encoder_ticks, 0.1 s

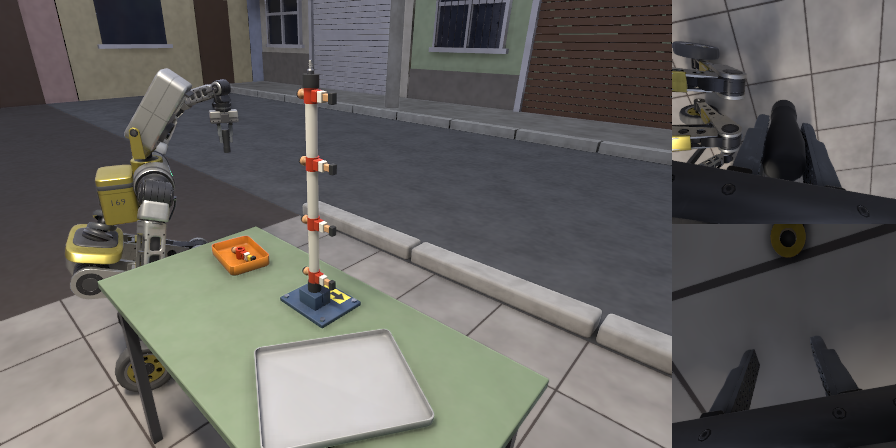R joints -19 23 -18 56 27 -33 -106, 124 -337 50, 0 0 -100, -96 -29 0, 53. L joints 145 46 -109 100 -49 105 140, 357 213 835, 0 0 -100, 100 -5 0, 31. Torso joints 24. Base. Camera 56 -1544 1224, 38 83 -41, 91 -42 1
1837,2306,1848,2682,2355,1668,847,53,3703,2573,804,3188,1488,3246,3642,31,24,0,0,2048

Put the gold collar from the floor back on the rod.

1836,2306,1848,2683,2355,1668,847,53,3704,2574,804,3190,1488,3246,3643,21,24,9,0,2050
